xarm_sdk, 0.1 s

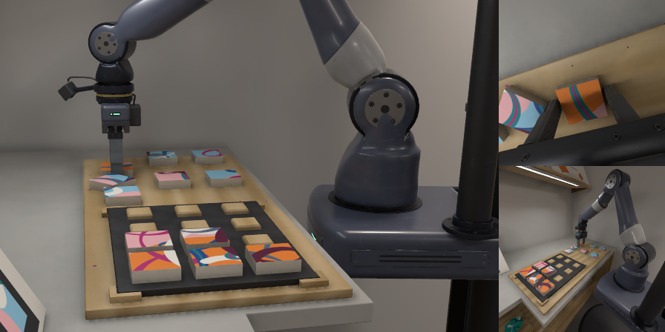R 523 -56 27, -1 1 -100, 18 -98 -1, 64. Camera 323 1143 338, -3 -97 -25, -100 3 2
arm.set_servo_cartesian([522.8, -55.9, 26.5, -179.5, 0.2, 10.5])
arm.set_gripper_position(497)

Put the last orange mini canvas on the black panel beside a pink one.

arm.set_servo_cartesian([523.5, -55.7, 25.9, -179.5, 0.3, 10.0])
arm.set_gripper_position(350)
